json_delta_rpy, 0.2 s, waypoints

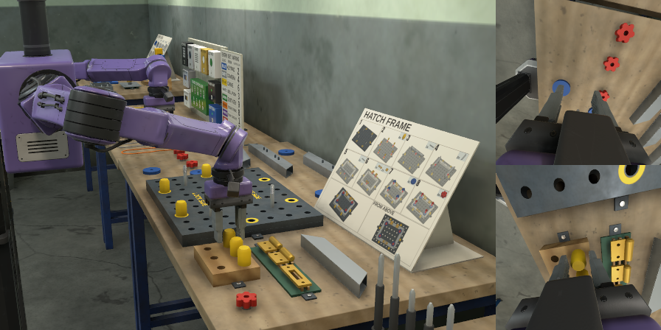R 419 -362 874, 0 0 -100, 100 4 0, 40. L 400 415 941, 0 0 -100, 100 2 0, 55. Base. Camera 98 -1551 1384, 28 92 -27, 95 -30 -1

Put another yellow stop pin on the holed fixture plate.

{"right": {"position": {"x": -0.2, "y": 0.3, "z": -8.8}, "rotation": {"roll": 0.0, "pitch": -0.1, "yaw": 0.0}}, "left": {"position": {"x": -0.3, "y": 0.1, "z": 0.0}}}
